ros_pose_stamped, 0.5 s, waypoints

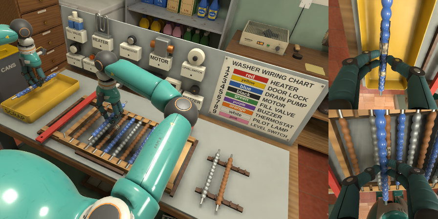R 472 42 99, -1 -1 -100, 0 -100 1, 11, tips 0 -14 145, 12 15 146, -12 15 146. L 502 429 97, 1 -1 -100, 0 -100 1, 11, tips 0 14 145, 12 -14 146, -12 -14 146. Base. Camera -75 -358 710, 73 25 -64, 41 -91 11
right_pose: {position: {x: 0.4721, y: 0.0423, z: 0.0991}, orientation: {x: 1.000, y: -0.002, z: -0.003, w: 0.005}}
right_gripper: {position: 0.0115}
right_thumb: {thumb_x: 0.0000, thumb_y: -0.0139, thumb_z: 0.1450}
right_index: {index_x: 0.0115, index_y: 0.0146, index_z: 0.1464}
right_middle: {middle_x: -0.0115, middle_y: 0.0149, middle_z: 0.1460}
left_pose: {position: {x: 0.5018, y: 0.4288, z: 0.0966}, orientation: {x: 1.000, y: 0.002, z: 0.003, w: 0.003}}
left_gripper: {position: 0.0108}
left_thumb: {thumb_x: 0.0000, thumb_y: 0.0140, thumb_z: 0.1445}
left_index: {index_x: 0.0115, index_y: -0.0137, index_z: 0.1461}
left_middle: {middle_x: -0.0115, middle_y: -0.0139, middle_z: 0.1457}
base: {forward: 0.0000, left: 0.0000, turn_left: 0.000}

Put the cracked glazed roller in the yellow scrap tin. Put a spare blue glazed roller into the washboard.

right_pose: {position: {x: 0.4719, y: 0.0946, z: 0.0719}, orientation: {x: 1.000, y: -0.002, z: -0.002, w: 0.001}}
right_gripper: {position: 0.0000}
right_thumb: {thumb_x: 0.0000, thumb_y: 0.0016, thumb_z: 0.1379}
right_index: {index_x: 0.0115, index_y: 0.0024, index_z: 0.1417}
right_middle: {middle_x: -0.0115, middle_y: 0.0039, middle_z: 0.1414}
left_pose: {position: {x: 0.5019, y: 0.4285, z: 0.0977}, orientation: {x: 1.000, y: 0.002, z: 0.003, w: 0.003}}
left_gripper: {position: 0.0000}
left_thumb: {thumb_x: 0.0000, thumb_y: 0.0018, thumb_z: 0.1393}
left_index: {index_x: 0.0115, index_y: -0.0026, index_z: 0.1421}
left_middle: {middle_x: -0.0115, middle_y: -0.0036, middle_z: 0.1418}
base: {forward: -0.0001, left: 0.0001, turn_left: 0.000}
